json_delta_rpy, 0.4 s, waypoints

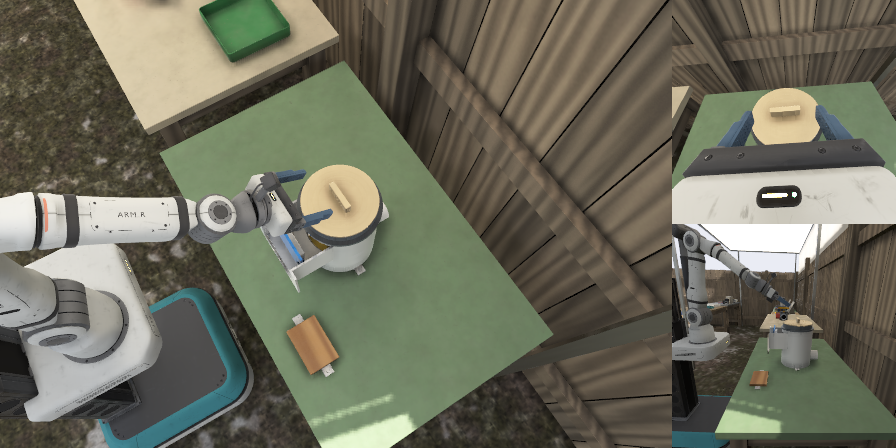R 607 -68 359, 85 4 -53, 4 -100 0, 90. Camera 448 -445 1237, 18 32 -93, 87 -49 0

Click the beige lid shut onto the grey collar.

{"done": true}
